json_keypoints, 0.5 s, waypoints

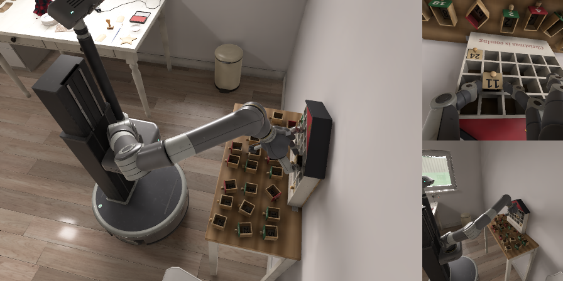R 795 -50 223, 66 11 -75, -12 99 4, 41, tips 0 -33 176, 30 114 166, 0 31 178, -30 113 166. Base. Camera 627 -616 1050, -14 56 -81, 97 24 -1
{"arm": {"points": [716.0, -63.5, 312.1, 798.5, -80.5, 221.4, 791.3, -20.3, 223.8], "thumb": [0.0, -33.3, 175.9], "index": [30.3, 113.6, 165.9], "middle": [0.0, 30.7, 178.5], "ring": [-30.3, 112.9, 165.7]}, "base": [0.0, 0.0, 0.000]}

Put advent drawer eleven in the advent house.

{"arm": {"points": [717.9, -62.8, 311.6, 799.8, -72.5, 221.5, 794.3, -27.0, 223.2], "thumb": [0.0, -32.3, 175.9], "index": [30.3, 114.6, 165.9], "middle": [0.0, 29.7, 178.5], "ring": [-30.3, 114.1, 165.5]}, "base": [0.0, 0.0, -0.001]}
